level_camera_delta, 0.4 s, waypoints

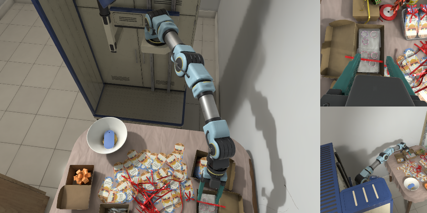R 186 884 134, -8 85 -52, -99 0 16, 56. Camera 1003, 0 85 53, 100 0 0

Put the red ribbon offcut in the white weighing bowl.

R508538495497502500500
